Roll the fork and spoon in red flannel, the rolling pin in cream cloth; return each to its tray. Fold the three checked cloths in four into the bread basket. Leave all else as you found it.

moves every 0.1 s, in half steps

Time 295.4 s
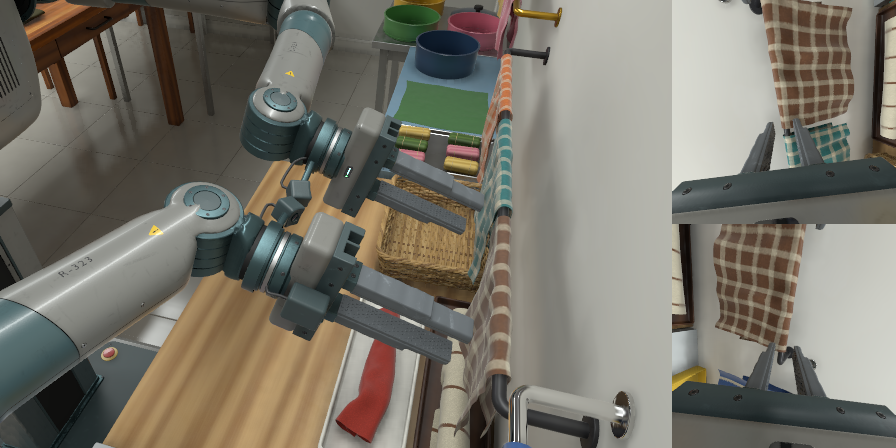C542 R533603323592531476530405492031e415571276 L546604370592531476470595508033e486573471

R520508496 L518508496
R508504499 L506504499
hold
hold
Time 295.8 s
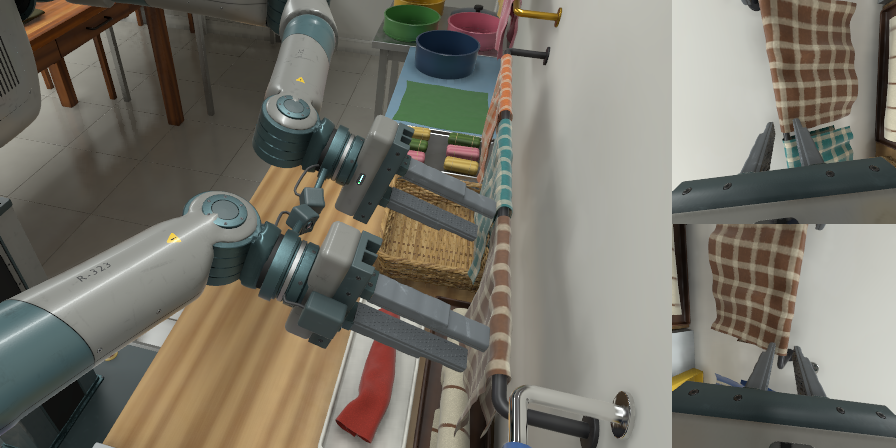C542 R536605322592530476529405492031e416571277 L549605369592531476470595508033e485574470

hold
hold
R500498504 L498498504
R499498506 L497498506
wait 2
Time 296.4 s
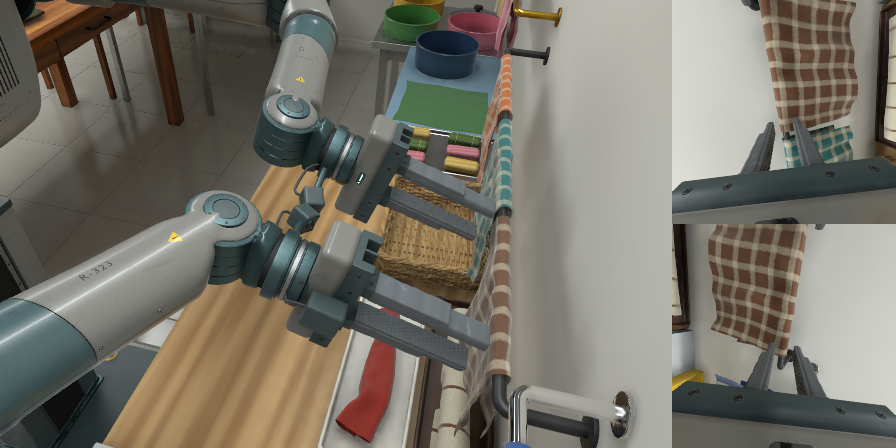C542 R536605322592531476530405492031e417571277 L549605370592531476470595508033e485574471

hold
hold
R506500501 L506500499500500500497
R514504497500500500497 L516504497
R525506494 L525506494500500500496
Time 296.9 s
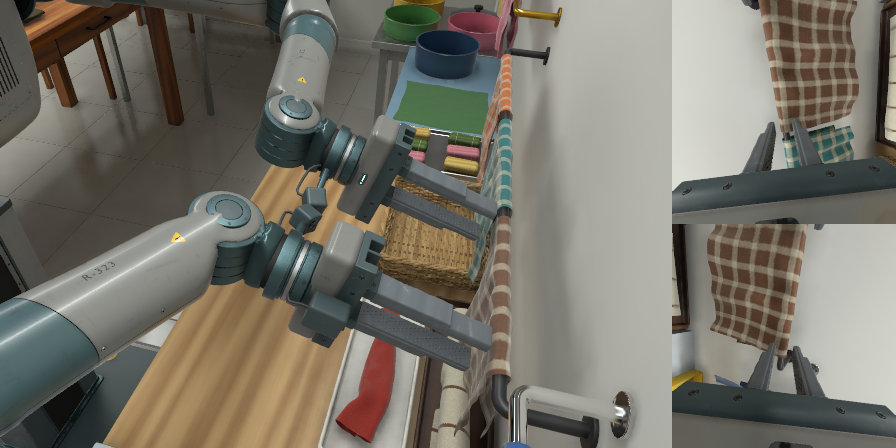C542 R537605322592531476530405492028e417571278 L550605369592531476470595508030e485574470

R529508495 L529508495498500500497
R529506495 L529508495
R522506496 L522506498
L512502499500500498500
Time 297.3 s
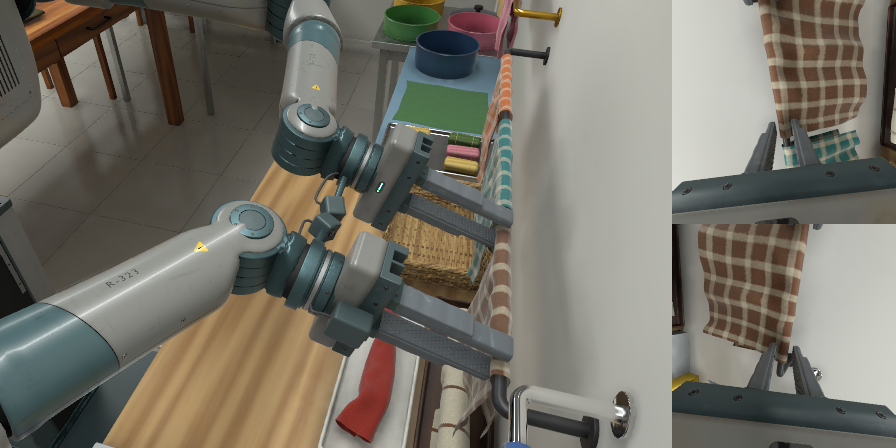C542 R543607321592531476530405492028e419572280 L555607368592531476470595508027e485576469

hold
hold
hold
hold
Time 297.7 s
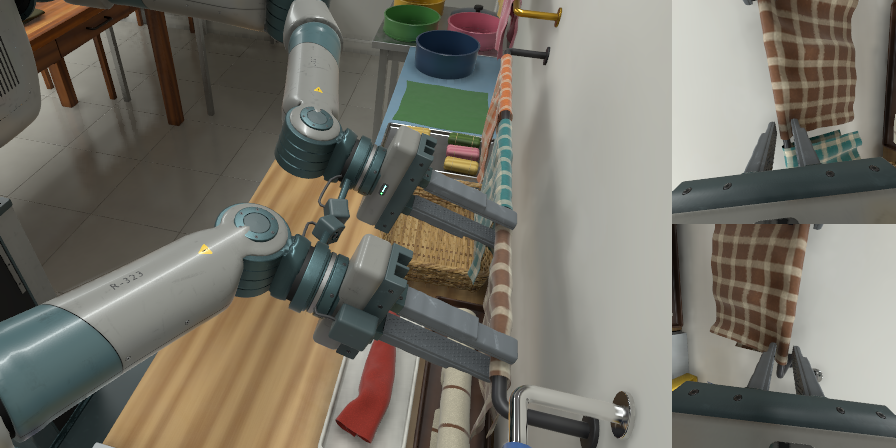C542 R543607321592531476530405492028e419572280 L556607368592531476471595508027e485576468

R500498502500500500496 L498498504500500500496
hold
R498496504500500500496 L498498504500500500496
R498496504
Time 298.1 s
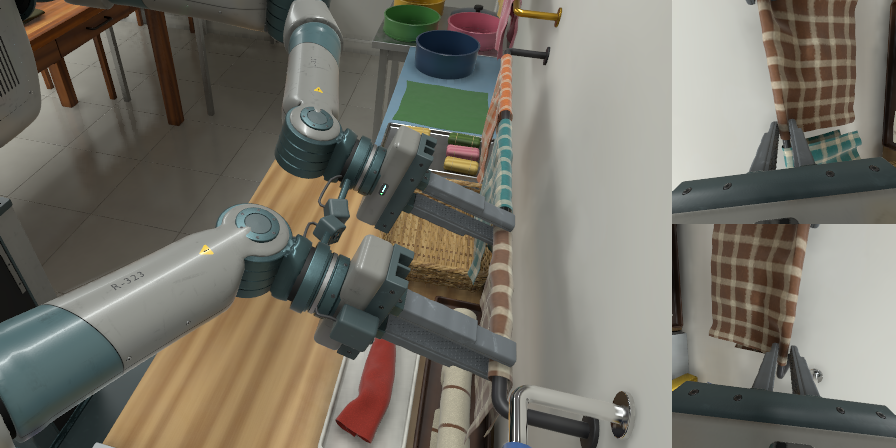C542 R543607321592531476530405492020e419572280 L556607368592531476470595508019e485576468

R498496504498500500496 L498498502500500500496
hold
R498496502500500500496 L498496502500500500496
hold
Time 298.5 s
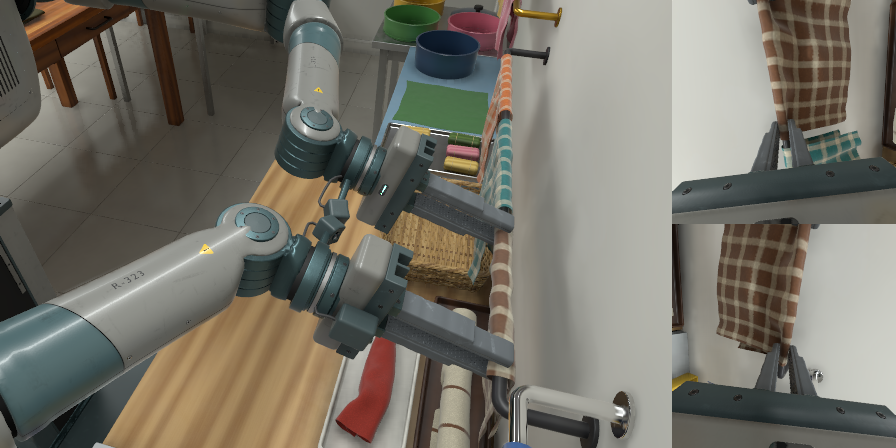C542 R543608321592531476530405492016e419572280 L556608368592531476470595508016e485576468

R500494502500500498496 L498496502500500500496
hold
hold
hold
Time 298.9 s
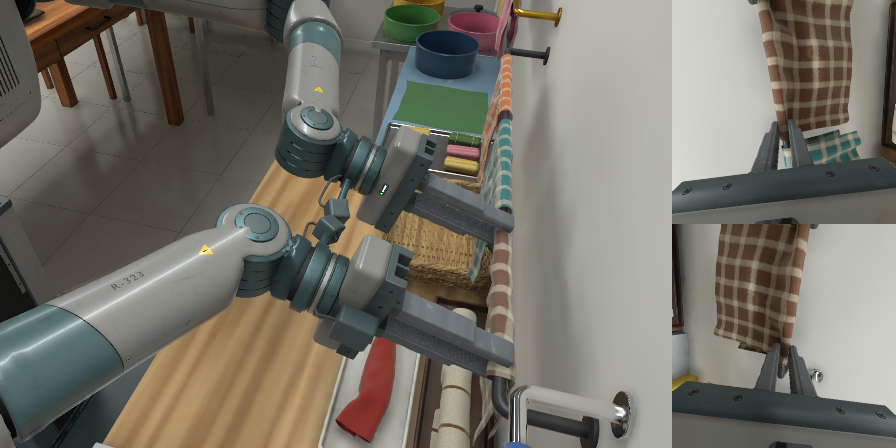C542 R543608321592531476530405492016e419573280 L556607368592531476470595508016e485576468

hold
hold
hold
L498494502
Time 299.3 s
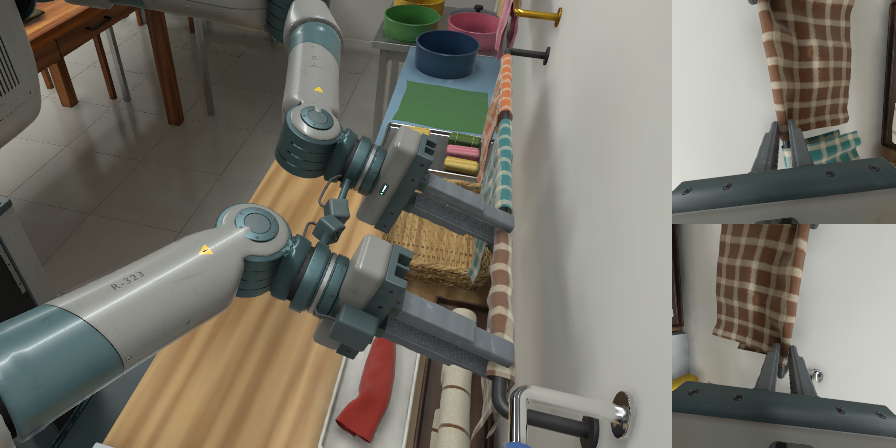C542 R543608321592531476530405492016e419573280 L556607368592531476470595508016e485576468

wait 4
R498494502
R496494504 L496494504
R494492503 L492492503
R489492505 L489492505
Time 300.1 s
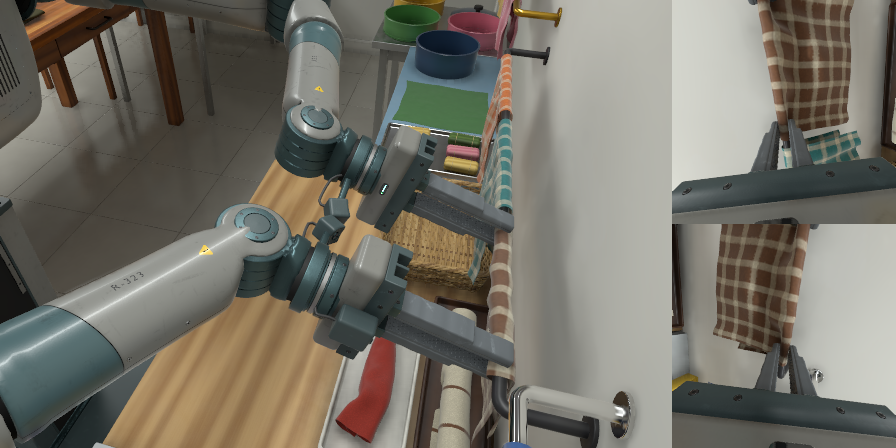C542 R543608321592531476530405492016e419573280 L556607368592531476470595508016e485576468

R488490505 L488490505
R485490507 L485490507
R483490507 L485490507
R483490507500500500505 L485490507498500498505
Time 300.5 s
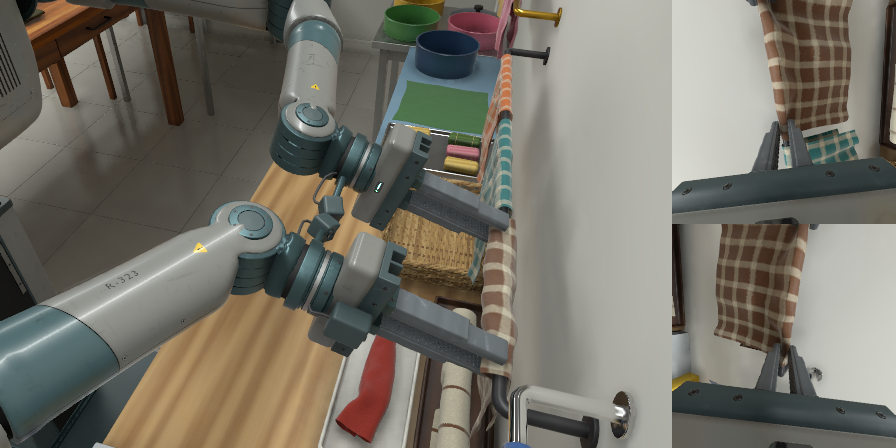C542 R541607321592531476530405492014e418572279 L554607368592531476470595508014e485575469

R486490505500500500505 L487492507498500498505
R488498505500500500505 L487500507500500500505
R488498505500500500505 L487500507
R485496507500500500505 L485496507
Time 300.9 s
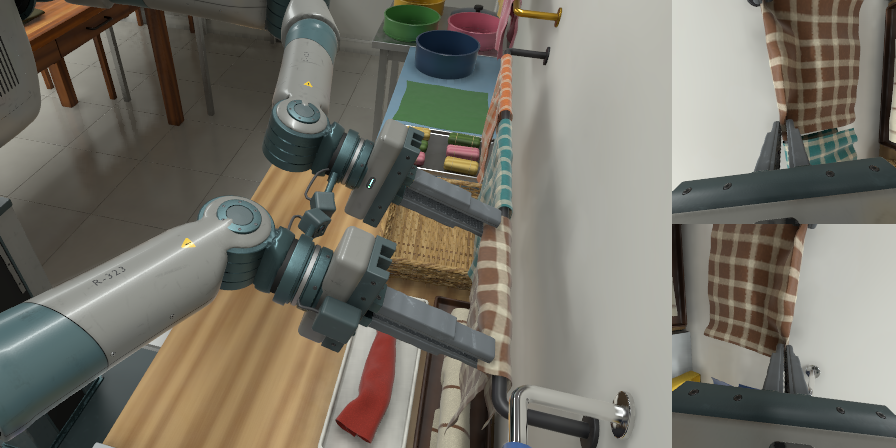C542 R539606322592530476529405492004e417572278 L552606369592531476470595508011e485575470

R485492507500500500505 L483492507
R485492507 L486492505
R491494505498500500505
hold
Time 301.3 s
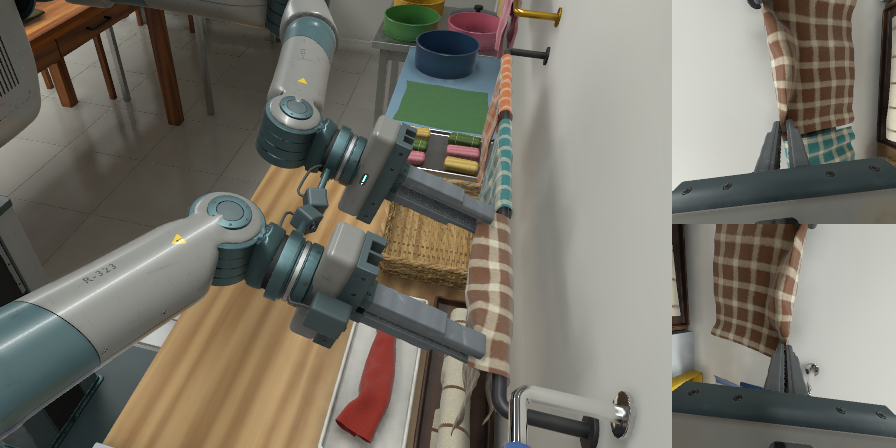C542 R537605322592530476529405492002e417572278 L550605369592531476470595508011e485575470

R498498502
R498498502500500500500
hold
hold
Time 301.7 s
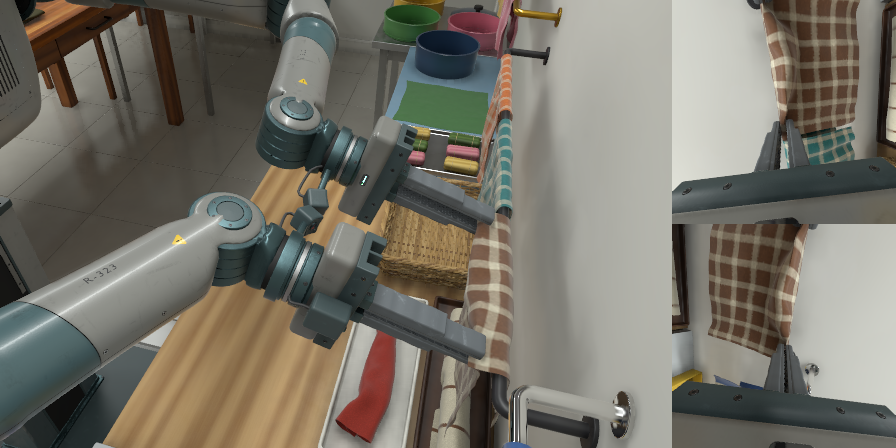C542 R537605322592530476529405492002e417572278 L550605369592531476470595508011e485575470

hold
L498498504
hold
hold
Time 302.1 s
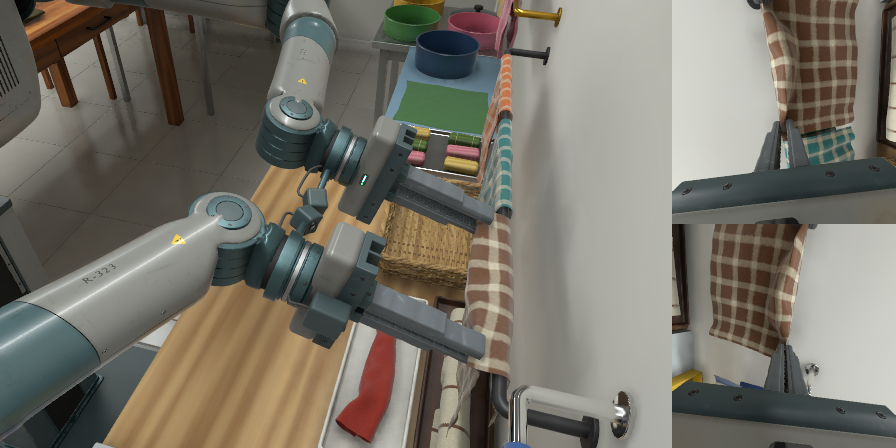C542 R537605322592530476529405492002e417572278 L550605369592531476470595508011e485575470

hold
hold
hold
hold
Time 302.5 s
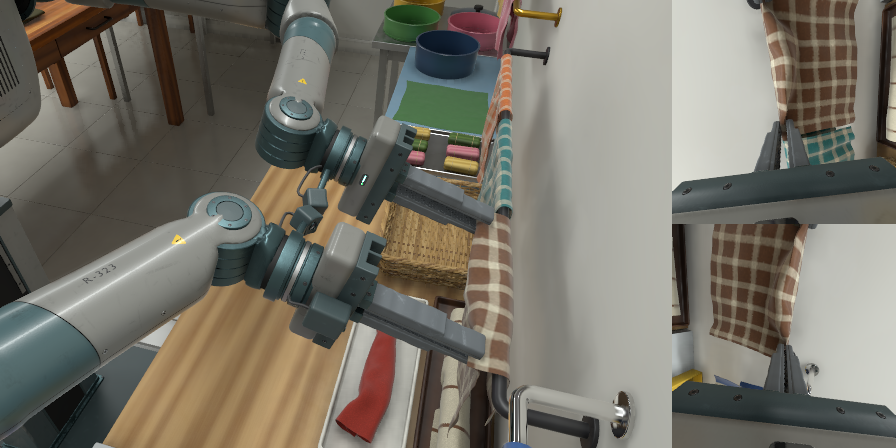C542 R537605322592530476529405492002e417572278 L550605369592531476470595508011e485575470

hold
hold
hold
hold
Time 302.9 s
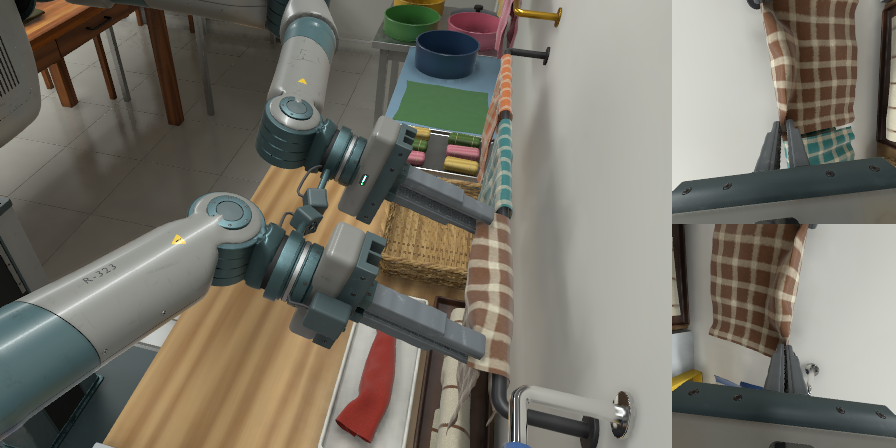C542 R537605322592530476529405492002e417572278 L550605369592531476470595508011e485575470

hold
hold
R498498502500500500490 L498498502500500500490
hold
hold
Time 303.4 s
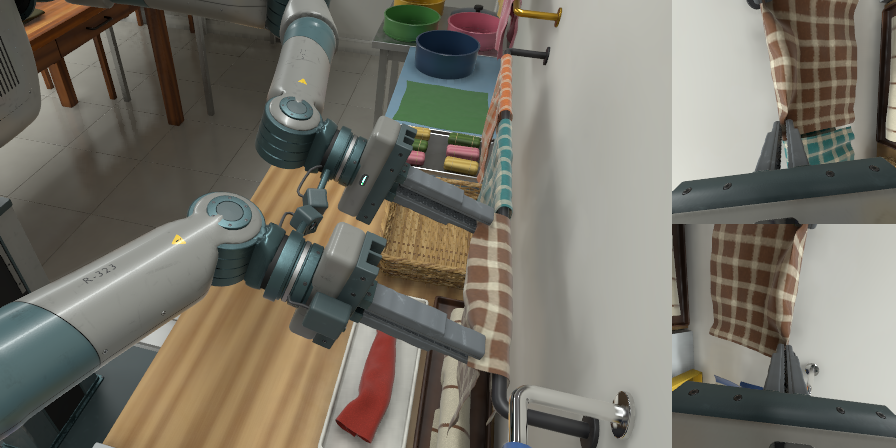C542 R537605322592530476530405492002e417572278 L550605369592531476470595508009e485575470

hold
R498496504
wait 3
R485492507500500502500e502488500 L483492507500500502500e502486502
R471486509501500506500 L469486511501500506500e502484502
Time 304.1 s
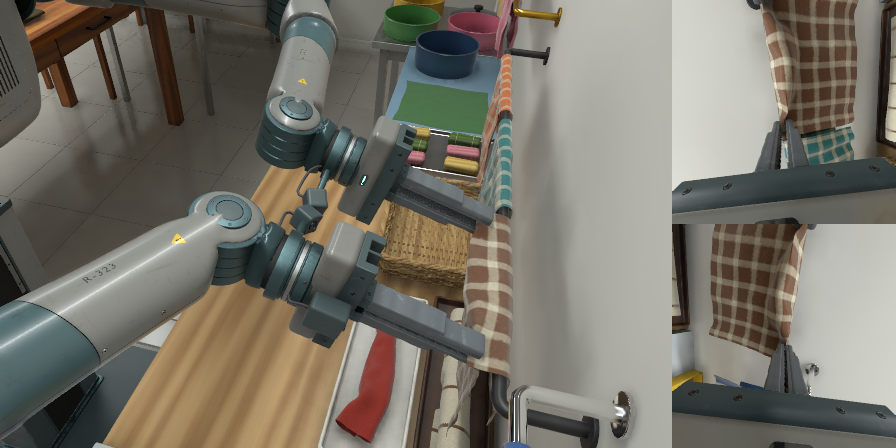C542 R537605322592531476530405492002e417572278 L550605369592531476470595508009e485575470

R453480514503500510500 L452480516503500510500e503476508
R440478517503500514500 L442476519503498514500
R434478518503500514500 L436478520505500514500
R432482520505500516500 L432480520505500516500
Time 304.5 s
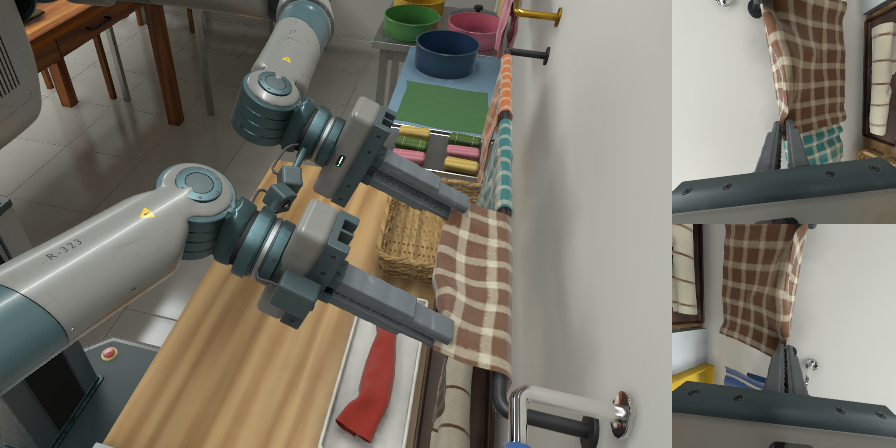C542 R529602324590536476535407491002e414567275 L542602371590537476464593509009e486570472

R434486520505500516500 L434484520505500516500
R434490520505500516500 L434488520505498516500
R434492520505500516500e491472493 L434492520505498514500e500494498
R432492520505502516500 L432494520505500514500e500484498
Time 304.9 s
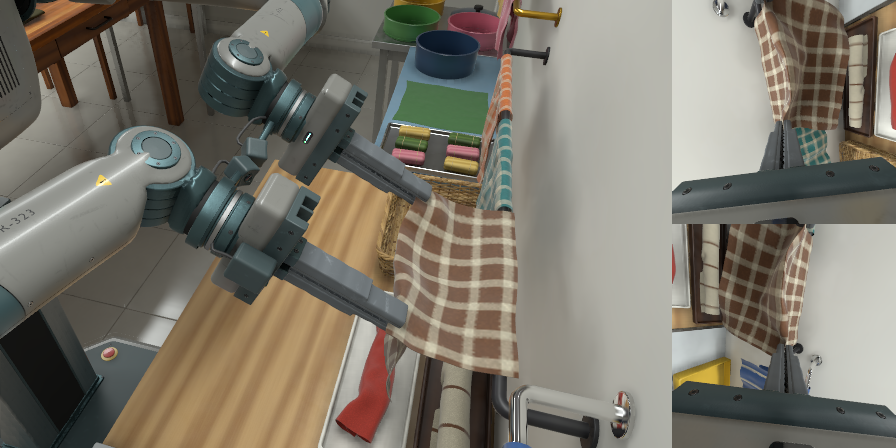C542 R516600328586546478545411488002e411562273 L529600375586547478455588512002e486568473

R432494520505502516500 L432496520505500516500
R434496520503500516500 L434496520505500516500
R438500518503500516500 L438498518505500516500
R442504517503500514500 L442504517505500514500
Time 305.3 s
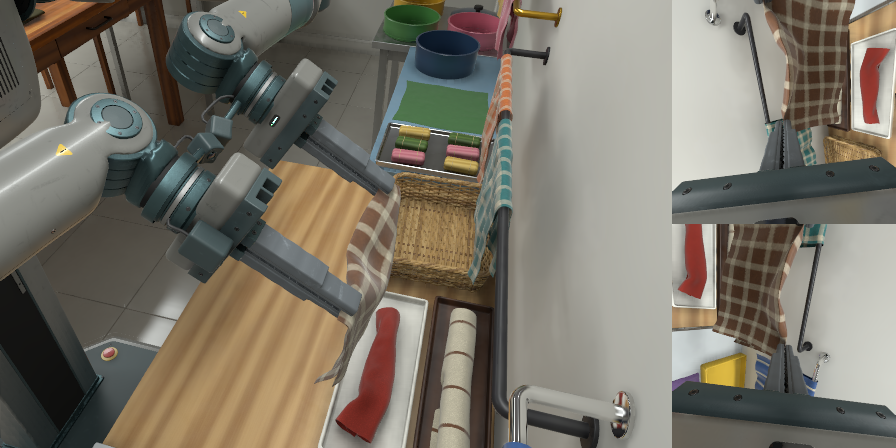C542 R505600331581555479553416486002e409558271 L518599378581555479447583514002e486565474

R446514517505500514500 L446514515503500514500
R448526515505500514500 L448526515503498514500
R457530514503500512500 L457530514503498512500
R465528511501500510500 L465528511503500510500
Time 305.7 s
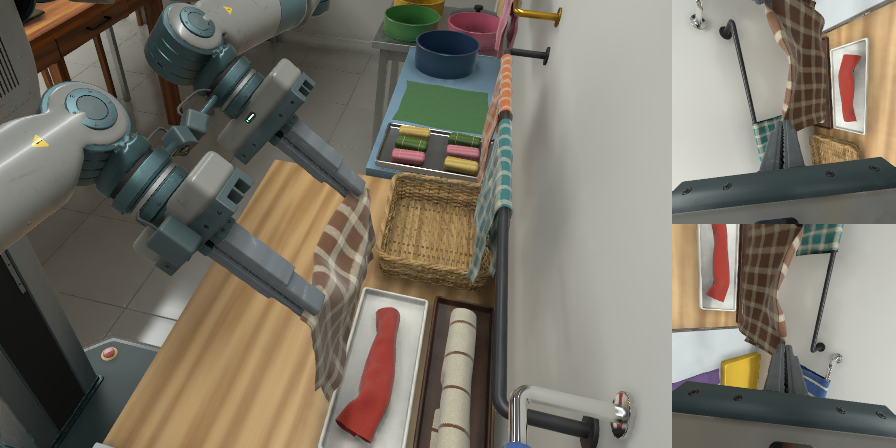C542 R496603333576562480560421484002e408558271 L509603380576562480440578516002e486567473

R479518508501500506500 L479518508
hold
hold
hold
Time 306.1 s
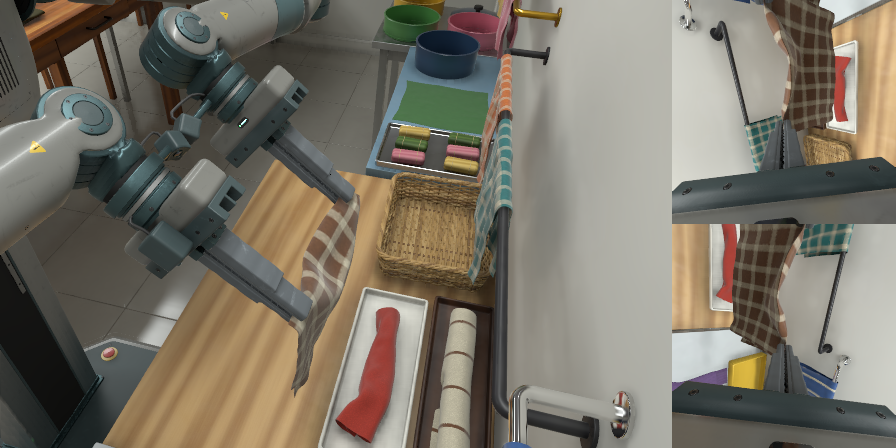C542 R494606334575564481562423484002e408559270 L507606381574564481438577517002e486568473

hold
hold
hold
hold
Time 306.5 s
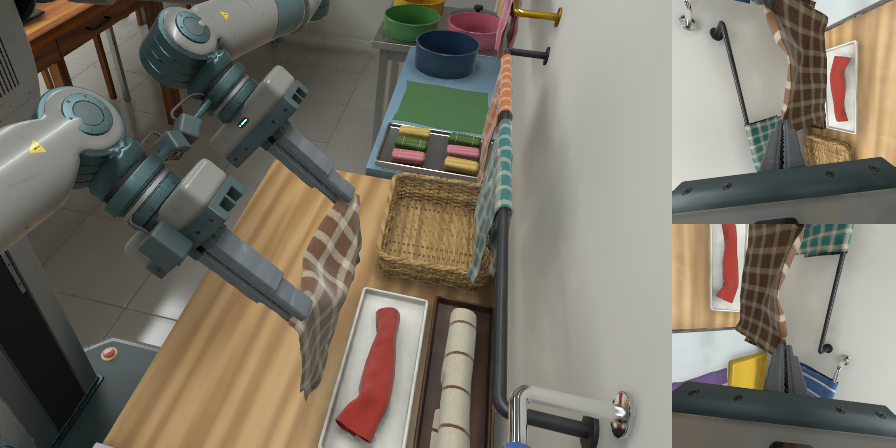C542 R494606334575564481562423484002e408559270 L507606381574564481438577517002e486568473

hold
hold
hold
hold
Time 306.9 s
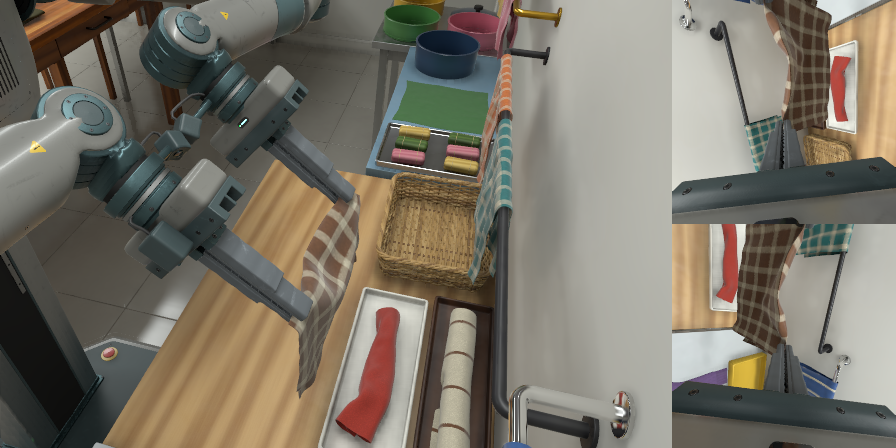C542 R494606334575564481562423484002e408559270 L507606381574564481438577517002e486568473

hold
hold
hold
hold
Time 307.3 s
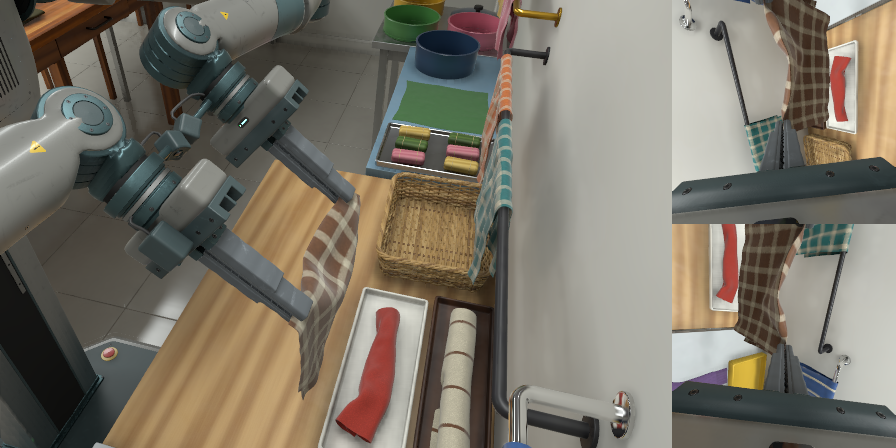C542 R494606334575564481562423484002e408559270 L507606381574564481438577517002e486568473

hold
hold
hold
hold
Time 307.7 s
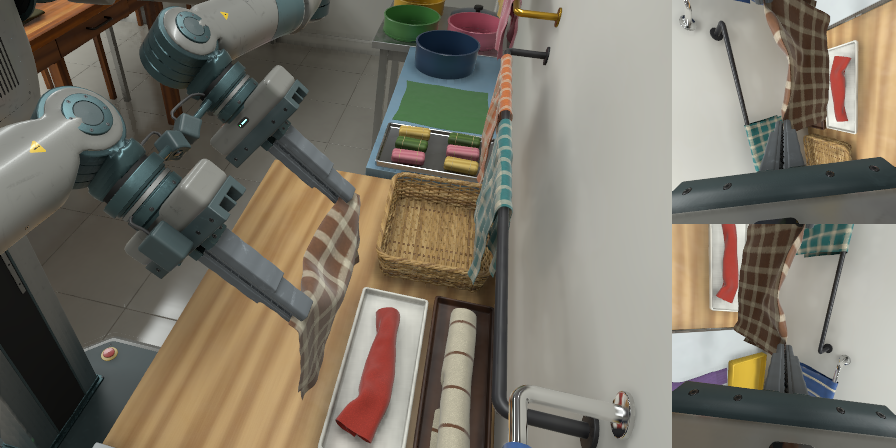C542 R494606334575564481562423484002e408559270 L507606381574564481438577517002e486568473

hold
hold
hold
hold
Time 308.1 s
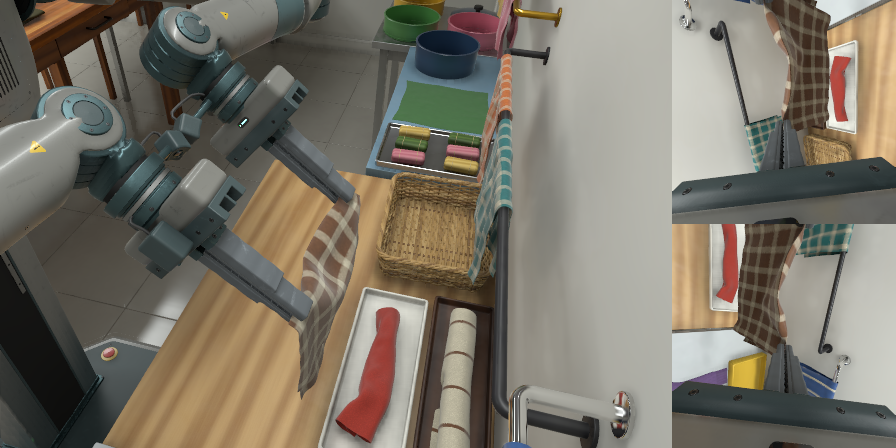C542 R494606334575564481562423484002e408559270 L507606381574564481438577517002e486568473

hold
B500502500
B500509500
B500521500
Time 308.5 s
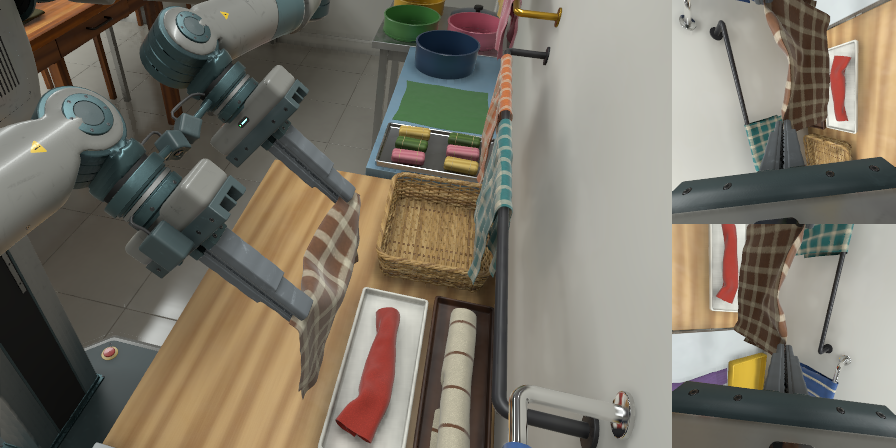C542 R494606334575564481562423484002e408559272 L507606381574564481438577517002e486568474

B500533500
B500544500
B500553500
B500560500
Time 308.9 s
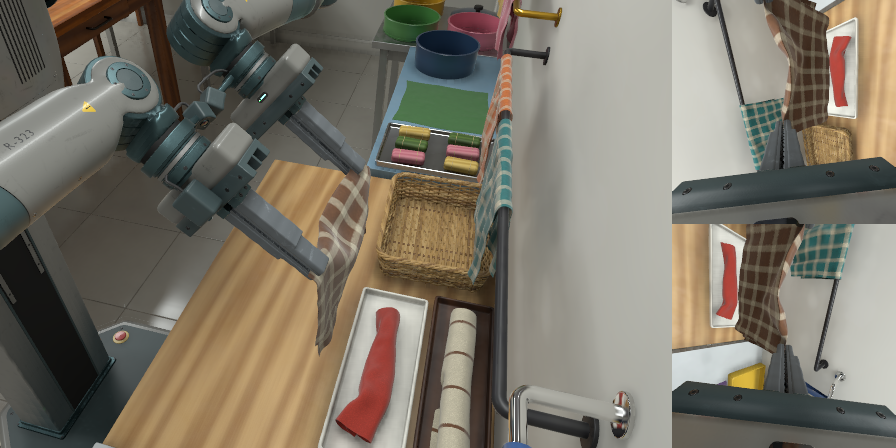C542 R499606352575564481562423484002e413559290 L512606399574564481438577517002e491568493

B500563500
B499564500
B499563500
B500560500
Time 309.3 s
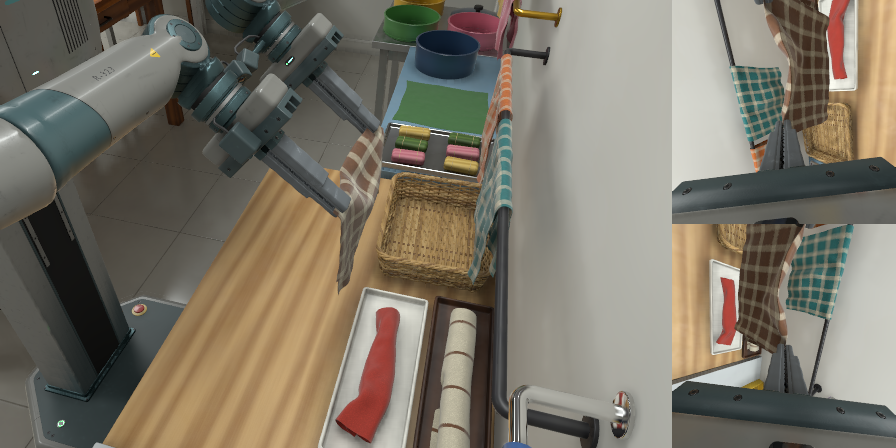C542 R506606379575564480562423484002e419559316 L518606426574564480438577517002e498568518

B500554500
B500546500
B500536500
B500525500
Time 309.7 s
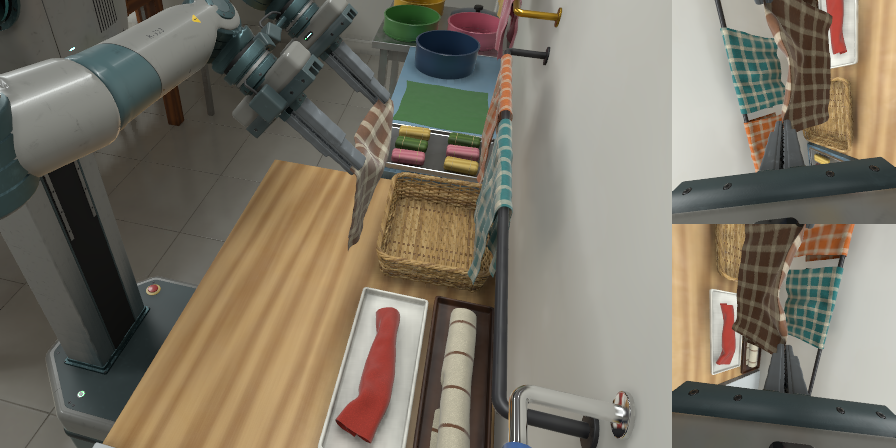C542 R511606400574564480562423484002e424559336 L524606447574564480438577516002e503568538

B500513500
hold
L495498493
hold
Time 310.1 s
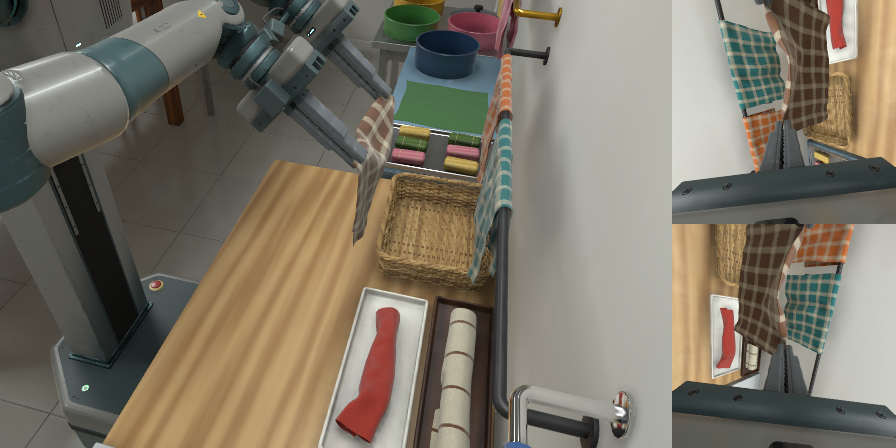C542 R512606402575564480562423484002e425559339 L524606449574564480438577517002e504568541

hold
hold
hold
hold
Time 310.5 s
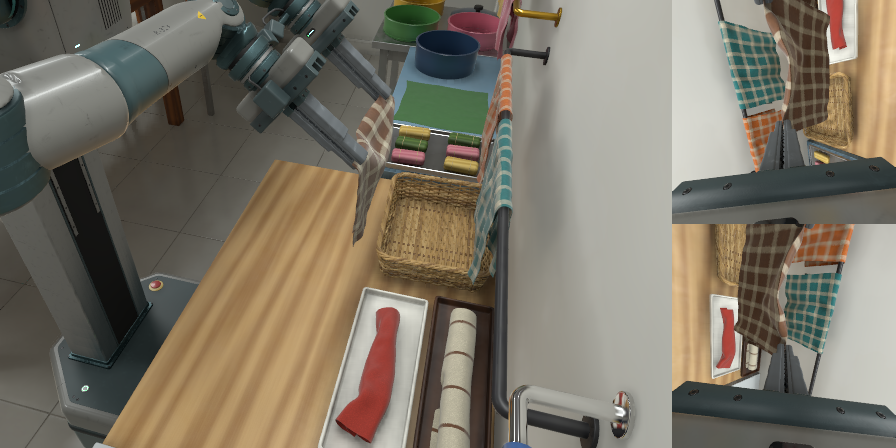C542 R512606402575564481562423484002e425559339 L524606449574564480438577517002e504568541

hold
hold
R498498502 L498498502
hold
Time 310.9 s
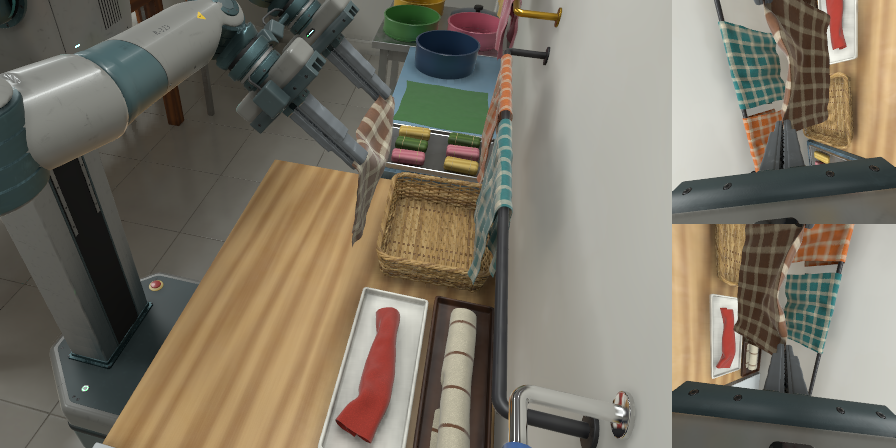C542 R512606402575564481562423484002e425559339 L524606449574564481438577517002e504568541

R495500506500502500500 L498500504
R484512505500508500500 L498512500500508500500
R469526505500516500500 L496528496500516500500
R453544508498526500500 L495546491498526500500
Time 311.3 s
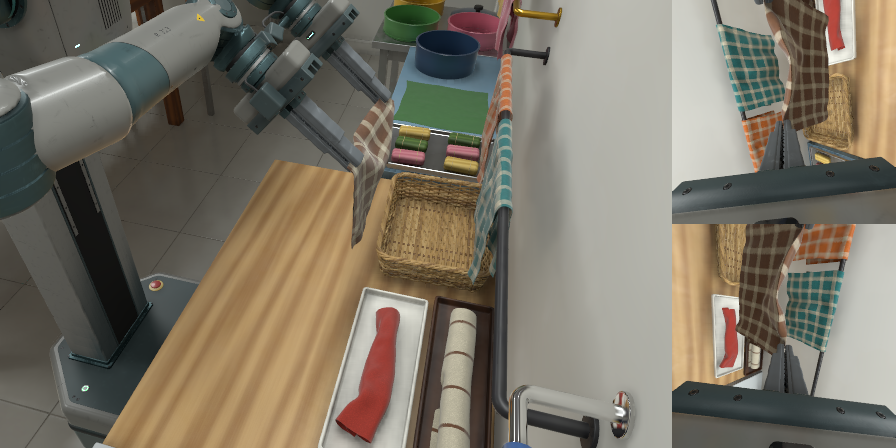C542 R510608402574564478561423481002e427561340 L524608448573564478439577519002e504570543

R443558511498534500500 L493558487498534498500
R435568512498538500500 L491568487498538498500
R431572512498540500500e560558552 L489572483498540498500
R431572512498540500500e563542558 L487574483498540500500
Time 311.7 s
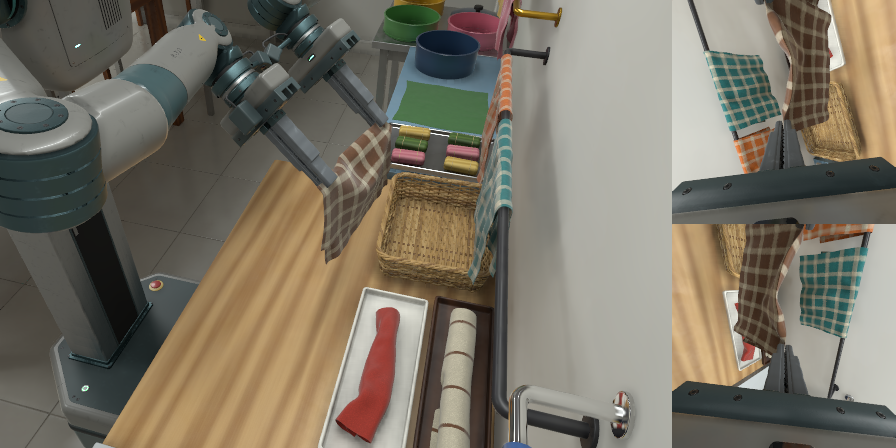C542 R499619403568563463555423469002e435569347 L523619446568563463445577531002e503577551

R431572512500540500500e566520566 L488572479498540500500
R432570514500540500500e577478577 L484570476498540500500
R430570516500542500500e588448594 L482570474498542498500
R430568514498542500500e591440609 L479570470498542498500
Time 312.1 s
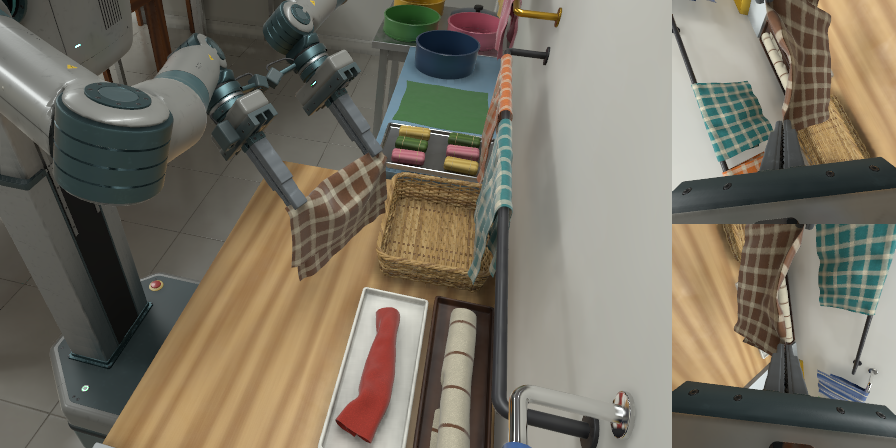C542 R488632406558563448546422457002e448569360 L521632441557563447454578543002e501584559

R430568514498542500500e582458614 L477570470498542498500
R434568514498540500500e567488602 L475570470498538500500
R442566515500536500500e552506591 L476566474498532500500
R452568516500526500500e539520576 L478566480498524500500
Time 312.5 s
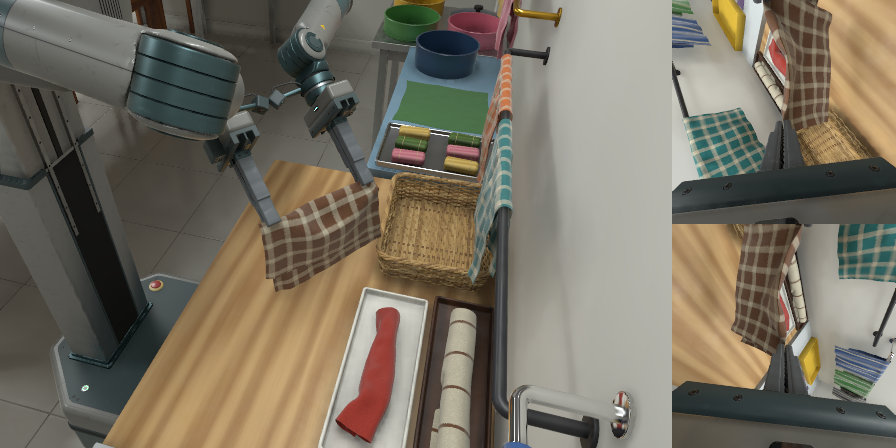C542 R478643408546561436536421450002e461565378 L518643437546562436464579550002e499589563

R465566515500516500500e530520563 L481564488
R477564514e523518552 L486564501500508500500
R485560513e515526537 L487560509
R486560517502500502500e509536529 L488560519
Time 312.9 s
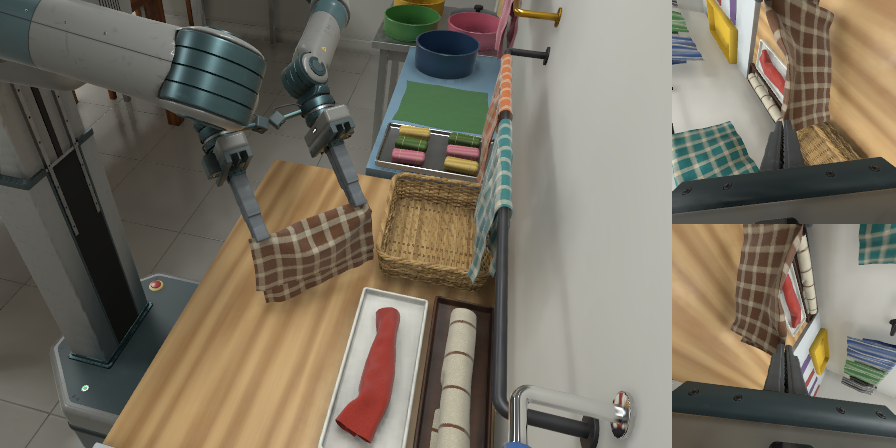C542 R473655410540561431531421447002e466569389 L515656435540562432469579553002e497596564

R484558525e506550525 L484558525502500500500
R476558538504500502500e510546541 L477558536
R471558550506500503500e516536566 L470556547504500502500
R467558557506500503500e516538570 L465556557506500503500
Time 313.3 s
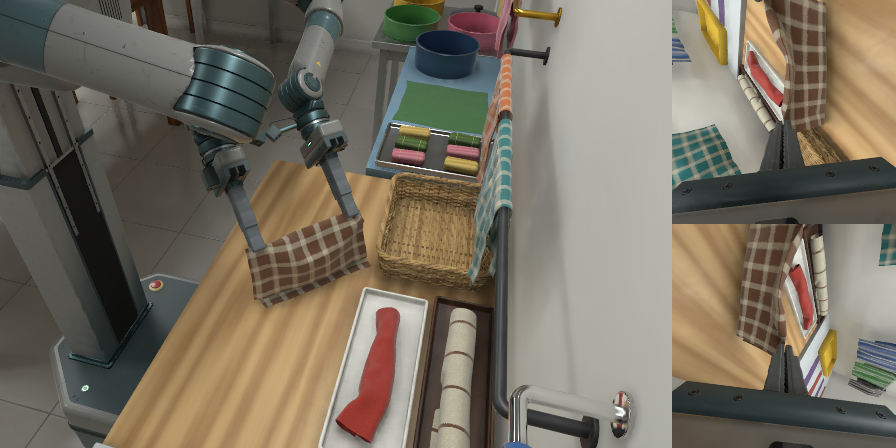C542 R469666416539562433532422446002e468577396 L512666441539563433468578554002e493602568

R465558559506500503500e509550561 L465558559506500503500
R463560559506500503500e501562552 L465560559506500503500
R465562555506500503500e498562548 L465562555504500502500
R465562555506500503500 L465562553504500502500
